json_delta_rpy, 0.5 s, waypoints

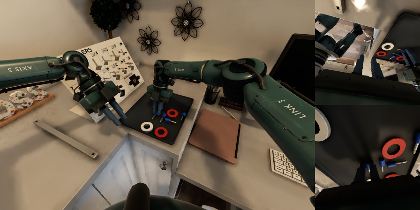R 565 -62 18, -22 15 -96, -56 -83 0, 14. L 430 80 124, -30 -49 -82, 85 -53 0, 21. Base. Head -7 40. Camera 114 -10 442, 76 -9 -64, -12 -99 0

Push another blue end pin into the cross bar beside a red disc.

{"right": {"position": {"x": 6.7, "y": -7.0, "z": 54.8}, "rotation": {"roll": 2.5, "pitch": -8.3, "yaw": 6.6}, "grip": 0.00}, "left": {"position": {"x": 13.5, "y": -26.4, "z": -7.8}}, "base": {"forward": -0.1, "left": 0.1, "turn_left": 0.0}}
